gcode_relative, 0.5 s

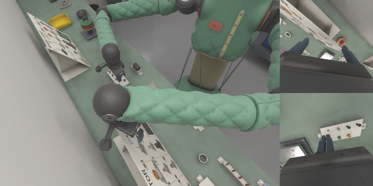R 614 -408 73, 0 0 -100, -40 -92 0, 4. L 892 -145 277, 0 0 -100, 0 -100 0, 110. Base. Camera 1000 23 809, -42 -32 -85, -51 86 -7

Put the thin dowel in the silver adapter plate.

T1 G91 G1 X-3.4 Y96.8 Z28.0 A0.0 B0.0 C0.0 S0.0
T2 G91 G1 X0.3 Y0.4 Z-0.2
